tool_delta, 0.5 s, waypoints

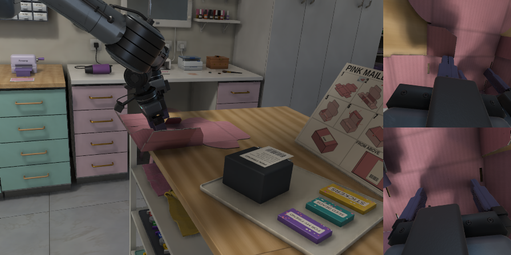R -76 397 1044, 32 94 13, 38 0 -93, 93. L -72 370 1157, 35 92 -19, 28 -30 -91, 0. Base. Camera 1276, 2 33 94, 100 -6 0

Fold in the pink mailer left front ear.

R493500509500499500501 L429481423492504502505 B500500500
